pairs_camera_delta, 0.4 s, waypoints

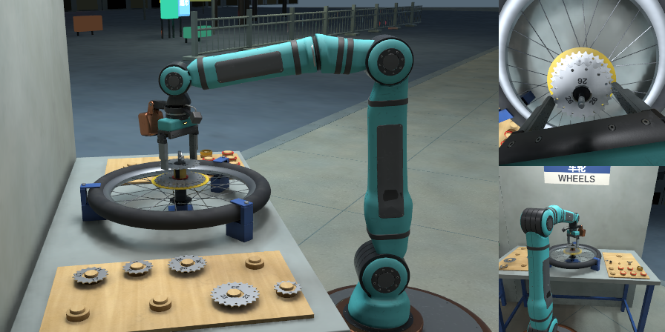R -192 -16 1618, 0 96 28, -58 23 -78, 106. Camera 601, 0 -96 -28

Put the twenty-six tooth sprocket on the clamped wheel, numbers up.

position x=-1 y=+31 z=+9 rotation rx=+0.3 ry=+0.4 rz=+0.2 grip=-9
